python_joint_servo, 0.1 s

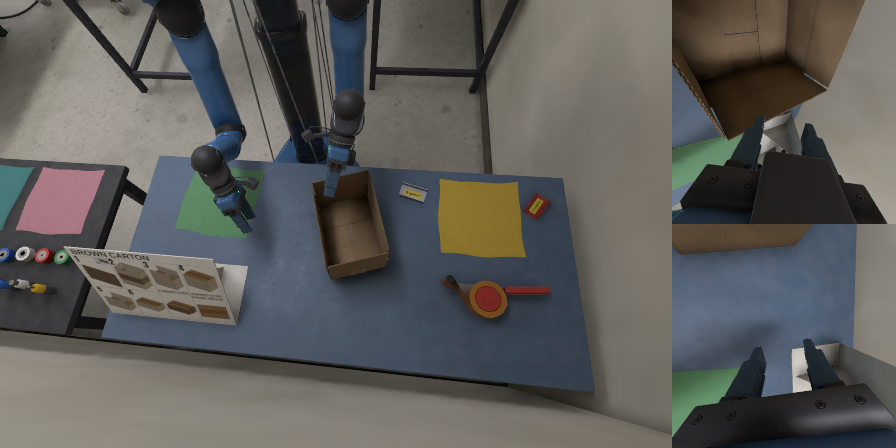R joints -6 15 123 10 -109 99, 549 -128 169, 45 21 -87, 89 0 46, 51. L joints -4 12 142 17 -111 100, 504 128 256, 63 -31 -71, 75 1 66, 51. Torso joints 627. Base. Camera 910 167 1067, -35 -3 -94, 7 100 -6
right.servo_j([-0.109, 0.263, 2.148, 0.171, -1.908, 1.729])
right.gripper.move(0.051)
left.servo_j([-0.069, 0.214, 2.483, 0.288, -1.939, 1.737])
left.gripper.move(0.051)
torso.move(0.627)
base.move(0.000, 0.000, 0.000)

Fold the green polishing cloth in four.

right.servo_j([-0.108, 0.261, 2.153, 0.172, -1.907, 1.728])
left.servo_j([-0.071, 0.212, 2.487, 0.285, -1.940, 1.736])
base.move(-0.022, -0.037, -0.047)
